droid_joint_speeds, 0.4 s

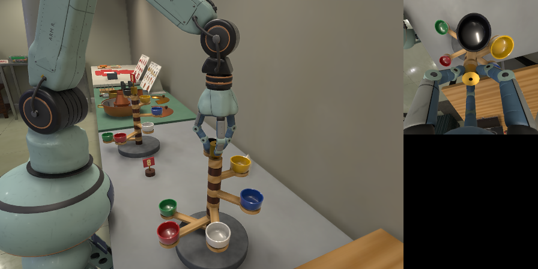R joints 37 9 112 5 54 9, 337 -248 329, 1 0 -100, 67 -75 0, 25, tips 0 -21 146, 18 10 146, -18 10 146. Torso joints 301. Base. Camera 73 -714 595, 40 83 -40, 91 -42 2

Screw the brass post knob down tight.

[0.00, 0.00, 0.01, 0.00, 0.00, 2.09, 0.92, 0.000, 0.000, 0.000, 0.000, 0.000, 0.000, 0.000, 0.000, 0.000, 0.000, 0.000, 0.000, 0.000]
